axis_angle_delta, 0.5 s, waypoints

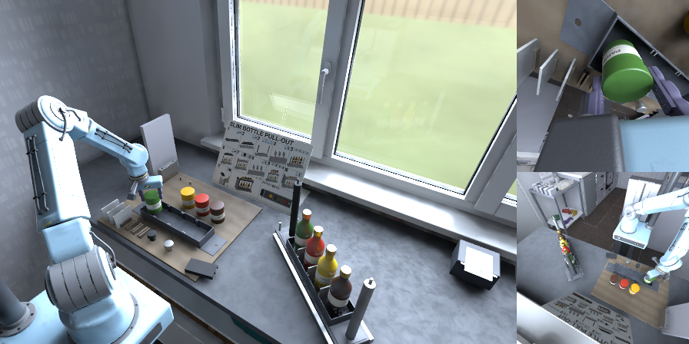R 449 313 103, 0 0 -100, 71 -70 0, 55. Base. Camera -80 -539 886, 69 43 -58, 54 -84 1

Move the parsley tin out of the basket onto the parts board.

position: 8.6 0.0 2.2; rotation: -0.99 -0.10 0.05 0.2; gripper: 5.1
